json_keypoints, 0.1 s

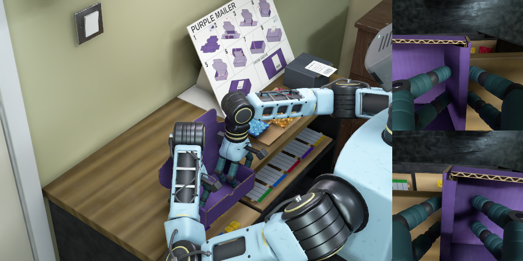R 468 -36 818, 0 0 -100, -14 99 0, 32, tips 18 -24 131, 19 24 131, -19 24 131, -19 -24 131. L 460 138 836, 0 -2 -100, -4 100 -2, 17, tips 18 18 129, 19 -15 128, -19 -14 128, -19 16 129. Base. Camera -275 907 1879, 54 -58 -61, -73 -69 1
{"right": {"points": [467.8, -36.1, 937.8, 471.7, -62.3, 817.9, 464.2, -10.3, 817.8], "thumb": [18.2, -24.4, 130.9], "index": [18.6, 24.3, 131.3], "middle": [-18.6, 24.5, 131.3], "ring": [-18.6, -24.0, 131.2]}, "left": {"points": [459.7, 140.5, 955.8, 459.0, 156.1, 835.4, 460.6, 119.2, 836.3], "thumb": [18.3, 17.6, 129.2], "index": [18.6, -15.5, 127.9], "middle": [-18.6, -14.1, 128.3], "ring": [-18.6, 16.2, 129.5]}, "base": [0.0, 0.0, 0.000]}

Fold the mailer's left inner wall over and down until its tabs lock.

{"right": {"points": [467.5, -34.8, 930.5, 471.6, -64.1, 811.0, 463.6, -10.1, 810.0], "thumb": [18.2, -23.8, 131.0], "index": [18.6, 25.8, 132.4], "middle": [-18.6, 30.2, 132.2], "ring": [-18.6, -22.6, 130.6]}, "left": {"points": [459.5, 150.3, 950.0, 459.6, 151.3, 829.6, 460.5, 130.1, 831.3], "thumb": [18.3, 12.6, 127.2], "index": [18.6, -10.5, 125.9], "middle": [-18.6, -2.1, 124.3], "ring": [-18.6, 1.2, 123.5]}}
